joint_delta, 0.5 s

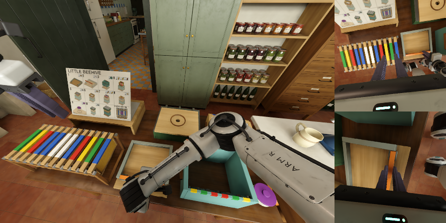R joints 72 -11 -119 100 52 -82 42, 298 73 48, 33 -5 -94, -93 14 -33, 15. L joints 132 75 -106 117 -75 97 33, 398 341 408, 20 -3 -98, -16 -99 0, 25. Torso joints 379. Base. Camera 152 0 652, 72 0 -69, 0 -100 0

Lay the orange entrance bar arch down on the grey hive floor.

R502564563466615568361485 B500500500
